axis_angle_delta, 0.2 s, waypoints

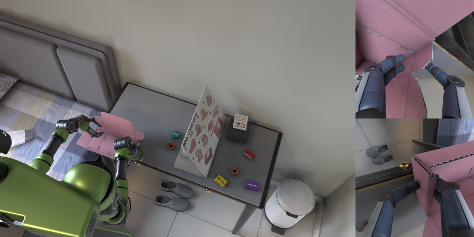R 530 -146 41, 30 24 -92, 19 93 31, 1, tips 0 3 137, 12 19 147, -12 21 148. L 644 89 65, 21 -60 -77, 92 38 -4, 39, tips 0 29 146, 12 -28 147, -12 -28 147. Base. Camera -199 -528 1633, 54 10 -84, 20 -98 1

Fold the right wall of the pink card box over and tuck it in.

right position: 0.0 0.0 0.0; rotation: -0.96 -0.28 0.07 0.1; gripper: 0.0; thumb: 0.0 0.8 -0.4; index: 0.0 -2.0 -0.9; middle: 0.0 -2.3 -0.9
left position: -1.7 -1.0 2.6; rotation: -0.71 0.60 0.36 14.7; gripper: 3.9; thumb: 0.0 0.0 0.0; index: 0.0 0.0 0.0; middle: 0.0 0.0 0.0
base: 0.0 0.0 0.0
